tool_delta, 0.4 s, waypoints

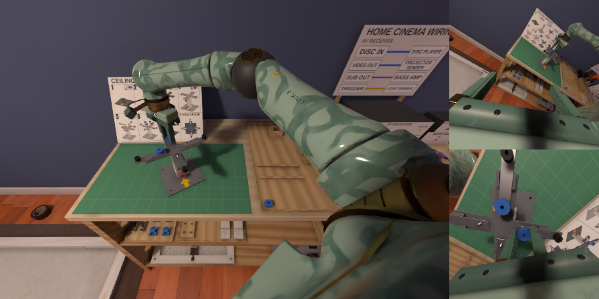R -199 371 467, 1 100 0, -80 0 60, 26. L -420 215 -150, 1 49 87, 93 -32 17, 110. Base. Head -40 43. Camera 532, 0 68 74, 100 0 0

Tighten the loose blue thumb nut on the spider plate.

R500500500500500553475 L500500500 B500500500
